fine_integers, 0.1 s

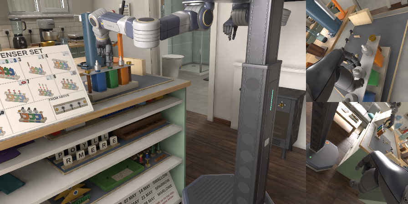R 270 -438 1094, 0 0 -100, -4 100 0, 18, tips 15 24 124, 15 70 126, 7 43 74, -10 40 66, -21 39 59. L 453 409 1036, -1 0 -100, -76 65 1, 32, tips 14 -23 124, 24 -70 125, 6 -70 125, -10 -43 56, -22 -42 51. Base. Camera -574 1143 1247, 67 -67 -32, -71 -70 -3
26970,-43765,109416,620,-31393,-17,1808,1499,2386,12398,1492,7046,12564,655,4341,7448,-973,3993,6597,-2110,3940,5936,45276,40862,103641,13169,-28424,-131,3212,1422,-2273,12407,2399,-6983,12521,604,-6989,12520,-999,-4318,5588,-2204,-4202,5068,0,0,0

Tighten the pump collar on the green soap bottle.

26960,-43792,109411,620,-31396,-27,1800,1499,2395,12399,1487,7089,12603,651,4338,7455,-976,3985,6592,-2086,3937,5937,45302,40815,103671,18730,-25206,-86,3499,1435,-2138,12418,2413,-7111,12527,604,-7141,12522,-1005,-4229,5686,-2139,-4136,5105,-10,5,-2
